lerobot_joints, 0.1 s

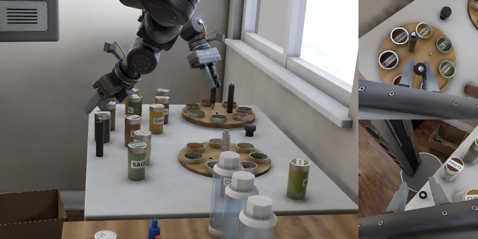R joints 88 60 -124 139 -44 11 -150, 211 -225 133, -44 52 -73, 76 65 0, 44. L joints 90 14 -125 70 -22 13 -89, 671 46 105, 23 -52 -82, -91 -40 0, 17. Torso joints 748. Camera -64 -1497 514, 35 89 -30, 93 -36 5
{"right_j1.pos": 88.5, "right_j2.pos": 60.4, "right_j3.pos": -124.2, "right_j4.pos": 139.2, "right_j5.pos": -43.5, "right_j6.pos": 10.5, "right_j7.pos": -150.4, "right_grip.pos": 40, "left_j1.pos": 90.3, "left_j2.pos": 13.9, "left_j3.pos": -124.8, "left_j4.pos": 70.2, "left_j5.pos": -21.6, "left_j6.pos": 13.1, "left_j7.pos": -88.7, "left_grip.pos": 16, "t1.pos": 747.6}

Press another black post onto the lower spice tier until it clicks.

{"right_j1.pos": 88.5, "right_j2.pos": 60.4, "right_j3.pos": -124.2, "right_j4.pos": 139.2, "right_j5.pos": -43.5, "right_j6.pos": 10.6, "right_j7.pos": -150.5, "right_grip.pos": 40, "left_j1.pos": 89.8, "left_j2.pos": 13.6, "left_j3.pos": -124.9, "left_j4.pos": 69.5, "left_j5.pos": -21.4, "left_j6.pos": 13.3, "left_j7.pos": -88.9, "left_grip.pos": 0, "t1.pos": 747.6}
